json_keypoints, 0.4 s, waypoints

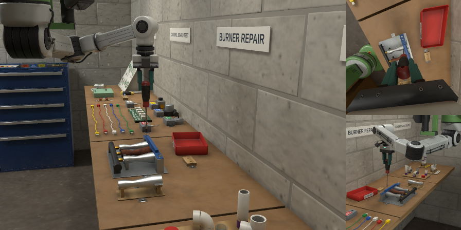R 712 185 271, 0 0 -100, 99 -13 0, 31. Base. Camera 476 -1125 481, 25 94 -23, 97 -25 1
{"arm": {"points": [711.6, 184.5, 390.9, 686.4, 188.0, 270.9, 736.9, 181.3, 271.0]}, "base": [0.0, 0.0, 0.000]}

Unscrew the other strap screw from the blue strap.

{"arm": {"points": [708.3, 232.5, 380.2, 701.8, 240.3, 260.2, 714.4, 224.5, 260.2]}, "base": [-0.1, 0.0, 0.000]}
